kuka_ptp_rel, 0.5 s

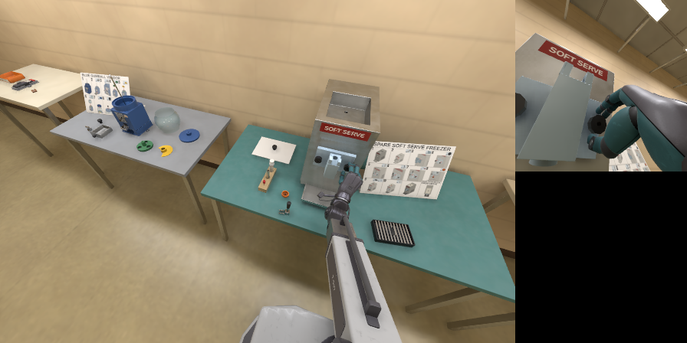R joints -6 61 86 17 53 7, 761 41 271, 97 8 -21, 23 -35 91, 39, tips 15 20 122, 24 75 123, 7 75 123, -8 32 78, -18 33 70. Torso joints 704. Base. Head 21 48. Camera 27 200 961, 62 24 -75, 36 -93 0

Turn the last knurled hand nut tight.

PTP_REL {A1 5.31, A2 0.00, A3 7.9, A4 -26.61, A5 3.04, A6 -18.05}
